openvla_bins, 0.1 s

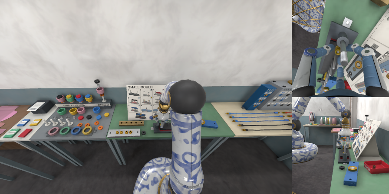R 119 206 752, 0 77 64, 12 -64 76, 34, tips 0 -26 146, 21 12 146, -21 12 146. Base. Camera 702, 0 -76 -65

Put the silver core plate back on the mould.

128 122 123 128 128 128 62 128 128 128 128 128 128 128 128 128 128 128 128
